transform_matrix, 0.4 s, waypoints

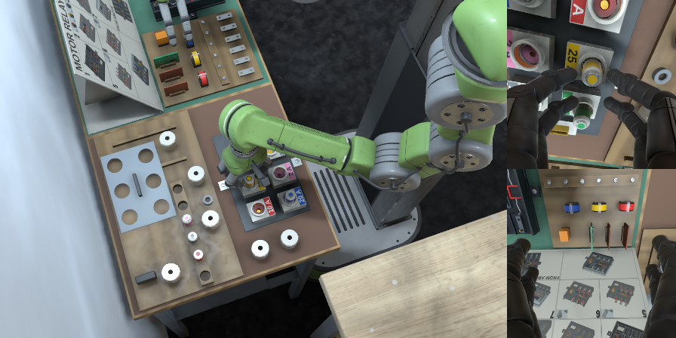R 415 -331 208, 0 0 -100, 0 100 0, 126, tips 18 -74 147, 18 74 147, -18 74 147, -18 -74 147. L 366 36 58, 0 0 -100, 98 17 0, 30, tips 19 23 146, 18 -23 147, -18 -23 146, -18 23 146. Base. Camera 513 488 1261, -13 -35 -93, -94 33 1
right matrix: -1.000 0.000 0.003 0.415 0.000 1.000 -0.003 -0.331 -0.003 -0.003 -1.000 0.208; gripper: 0.126; thumb: 0.018 -0.074 0.147; index: 0.018 0.074 0.147; middle: -0.018 0.074 0.147; ring: -0.018 -0.074 0.147
left matrix: -0.175 0.985 -0.002 0.366 0.985 0.175 -0.002 0.036 -0.002 -0.002 -1.000 0.058; gripper: 0.030; thumb: 0.019 0.023 0.146; index: 0.018 -0.023 0.147; middle: -0.018 -0.023 0.146; ring: -0.018 0.023 0.146
base: 0.000 0.000 0.000

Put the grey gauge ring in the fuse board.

right matrix: -1.000 0.000 0.003 0.415 0.000 1.000 -0.004 -0.331 -0.003 -0.004 -1.000 0.208
left matrix: -0.158 0.987 -0.002 0.381 0.987 0.158 -0.003 0.037 -0.003 -0.003 -1.000 0.094; middle: -0.018 -0.022 0.146; ring: -0.018 0.023 0.147
